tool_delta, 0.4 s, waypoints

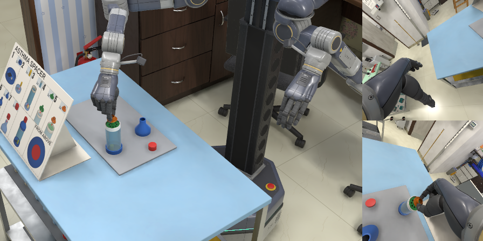R -191 1095 1390, 3 100 -4, -22 -4 -98, 6, tips 16 32 124, 16 60 126, 7 45 63, -10 42 56, -22 41 51. L 364 976 1276, 0 100 0, 61 0 79, 96, tips 15 12 123, 21 -106 124, 4 -106 125, -13 -107 122, -28 -104 102. Base. Camera 1251, 2 62 78, 100 -4 0

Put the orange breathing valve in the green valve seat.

R500500511500500500494t501510497i501490497m500500500r500500500l500500500 L500500500500500500500 B500500500
